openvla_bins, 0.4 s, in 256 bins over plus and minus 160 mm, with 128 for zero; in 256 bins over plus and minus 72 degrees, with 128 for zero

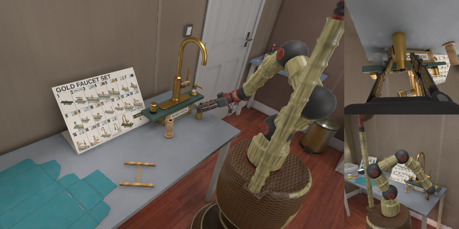R 183 -48 1370, -84 26 47, -33 45 -83, 54. Base. Camera 818, 9 -81 -57

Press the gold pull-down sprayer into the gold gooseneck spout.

126 128 130 128 128 128 54 128 128 128
